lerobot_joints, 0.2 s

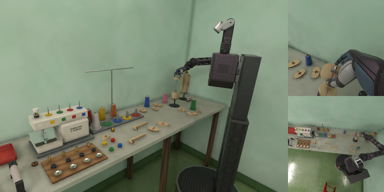R joints 99 101 -108 126 63 -42 70, 416 -345 295, 21 42 -88, 90 -43 1, 30, tips 13 9 104, 13 65 105, 5 38 53, -8 35 47, -18 35 43. Torso joints 758. Base. Camera 91 1348 625, 34 -89 -30, -93 -37 5
{"j1.pos": 99.4, "j2.pos": 100.8, "j3.pos": -107.7, "j4.pos": 125.6, "j5.pos": 62.8, "j6.pos": -41.8, "j7.pos": 70.5, "grip.pos": 37, "thumb_x.pos": 12.6, "thumb_y.pos": 9.4, "thumb_z.pos": 104.4, "index_x.pos": 12.6, "index_y.pos": 65.5, "index_z.pos": 105.2, "middle_x.pos": 5.2, "middle_y.pos": 37.6, "middle_z.pos": 52.7, "ring_x.pos": -8.5, "ring_y.pos": 34.9, "ring_z.pos": 47.2, "little_x.pos": -18.2, "little_y.pos": 34.8, "little_z.pos": 42.7, "t1.pos": 758.1, "forward.pos": 0.0, "left.pos": 0.0, "turn_left.pos": 0.0}

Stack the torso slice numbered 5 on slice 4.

{"j1.pos": 100.1, "j2.pos": 99.0, "j3.pos": -118.7, "j4.pos": 123.2, "j5.pos": 52.0, "j6.pos": -34.1, "j7.pos": 77.4, "grip.pos": 18, "thumb_x.pos": 13.6, "thumb_y.pos": 25.5, "thumb_z.pos": 102.4, "index_x.pos": 14.2, "index_y.pos": 49.8, "index_z.pos": 102.3, "middle_x.pos": 5.2, "middle_y.pos": 37.6, "middle_z.pos": 52.6, "ring_x.pos": -8.6, "ring_y.pos": 35.1, "ring_z.pos": 47.1, "little_x.pos": -17.9, "little_y.pos": 34.8, "little_z.pos": 42.6, "t1.pos": 759.2, "forward.pos": 0.0, "left.pos": 0.0, "turn_left.pos": 0.0}
